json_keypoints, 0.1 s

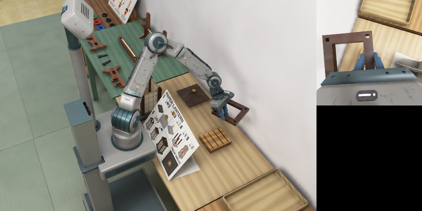R 577 -124 267, 18 -46 -87, -92 -39 2, 27. Base. Camera -248 -878 1498, 32 59 -74, 89 -46 2
{"arm": {"points": [556.2, -68.7, 371.4, 599.1, -114.6, 266.5, 555.6, -132.9, 267.3]}, "base": [0.0, 0.0, 0.000]}

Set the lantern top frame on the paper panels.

{"arm": {"points": [551.4, -24.5, 405.9, 594.9, -69.3, 301.8, 562.2, -87.0, 302.4]}, "base": [0.1, 0.1, 0.000]}
